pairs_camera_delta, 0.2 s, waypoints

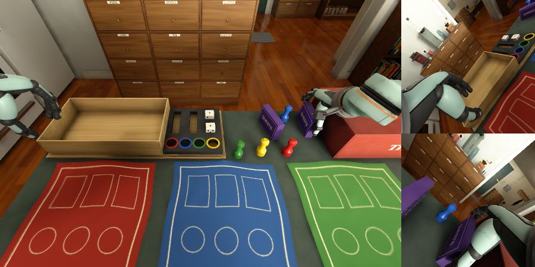R 309 -52 519, 1 52 85, 7 -85 52, 81, tips 13 -19 98, 18 99 98, 4 99 100. L -277 -18 321, 0 66 75, -18 74 -65, 35, tips 12 -15 104, 18 -63 106, 3 -63 105. Base. Head 0 28. Camera 399, 0 -66 -75

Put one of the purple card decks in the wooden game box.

R: position x=+0 y=+3 z=-2 thumb thumb_x=+0 thumb_y=+5 thumb_z=+3 index index_x=+0 index_y=-4 index_z=+3 middle middle_x=+0 middle_y=-5 middle_z=+3 | L: position x=+0 y=+0 z=+0 thumb thumb_x=+0 thumb_y=+0 thumb_z=+0 index index_x=+0 index_y=-1 index_z=+0 middle middle_x=+0 middle_y=+1 middle_z=+0 | base forward=+0 left=+0 turn_left=+0.0
